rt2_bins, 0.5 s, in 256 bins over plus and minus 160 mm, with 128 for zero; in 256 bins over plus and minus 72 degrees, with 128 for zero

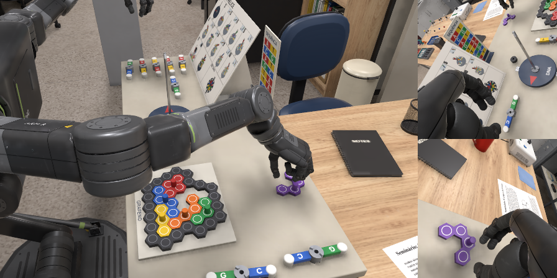R 675 -250 76, -1 1 -100, 96 -29 -2, 27, tips 15 26 125, 24 68 126, 6 68 125, -10 40 66, -21 39 60. L 388 329 284, 0 0 -100, -75 66 0, 27, tips 15 -26 124, 24 -68 125, 6 -68 125, -10 -40 66, -22 -39 59. Base. Camera 376 -760 647, 17 75 -64, 98 -21 0

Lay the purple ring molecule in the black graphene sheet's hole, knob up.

0 147 130 127 127 128 130 181 128 128 128 128 128 128 128 128 128 128 128 128 128 128 128 128 128 128 128 128 128 182 128 128 128 128 128 128 128 128 128 128 128 128 128 128 128 128 128 128
